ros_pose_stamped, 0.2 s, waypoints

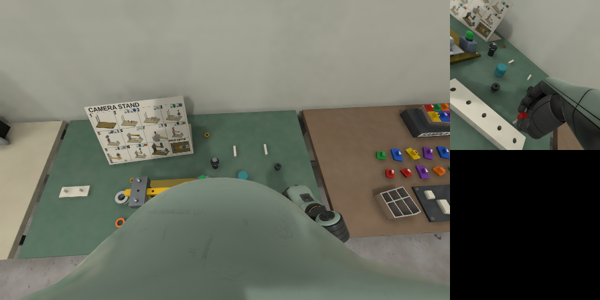R 286 -273 123, 0 -1 -100, 100 7 -1, 10, tips 20 41 149, 31 72 150, 7 69 150, -13 51 68. Base. Camera 96 -5 942, 49 -3 -87, -6 -100 0
pose: {position: {x: 0.2863, y: -0.2727, z: 0.1226}, orientation: {x: 0.682, y: 0.732, z: -0.004, w: 0.000}}
gripper: {position: 0.0101}
thumb: {thumb_x: 0.0197, thumb_y: 0.0411, thumb_z: 0.1485}
index: {index_x: 0.0310, index_y: 0.0716, index_z: 0.1496}
middle: {middle_x: 0.0075, middle_y: 0.0690, middle_z: 0.1500}
ring: {ring_x: -0.0134, ring_y: 0.0508, ring_z: 0.0679}
base: {forward: 0.0000, left: 0.0000, turn_left: 0.000}

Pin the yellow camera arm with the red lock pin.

pose: {position: {x: 0.3112, y: -0.2304, z: 0.1438}, orientation: {x: 0.649, y: 0.761, z: -0.002, w: -0.001}}
gripper: {position: 0.0000}
thumb: {thumb_x: 0.0207, thumb_y: 0.0561, thumb_z: 0.1446}
index: {index_x: 0.0300, index_y: 0.0646, index_z: 0.1476}
middle: {middle_x: 0.0075, middle_y: 0.0620, middle_z: 0.1470}
ring: {ring_x: -0.0134, ring_y: 0.0507, ring_z: 0.0678}
